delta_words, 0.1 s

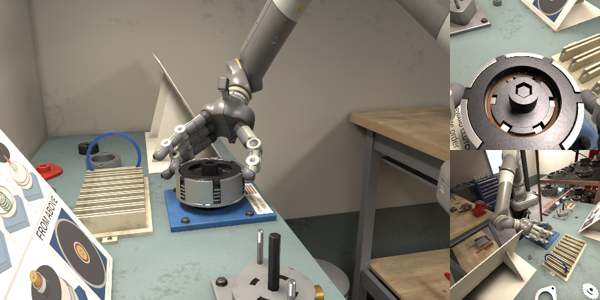R -31 250 726, -27 53 -81, -95 0 32, 126, tips 0 -78 176, 30 95 177, 0 71 179, -30 98 175. Base. Camera 332, 0 29 96, 100 2 0

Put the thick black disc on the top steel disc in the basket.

R down 5 tipaway 0 close 15t500510502i500500500m500484501r500500500 B500500500
